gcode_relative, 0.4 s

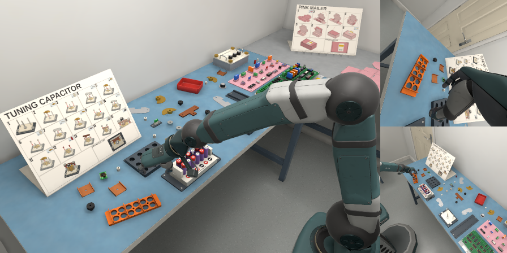R 599 67 122, 21 -31 -93, 83 56 0, 39, tips 16 10 124, 16 84 126, 6 44 74. Base. Camera 183 582 797, 40 -69 -60, -85 -52 3

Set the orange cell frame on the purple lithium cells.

G91 G1 X10.8 Y47.2 Z-0.5 A-7.1 B-4.9 C13.3 S38.8
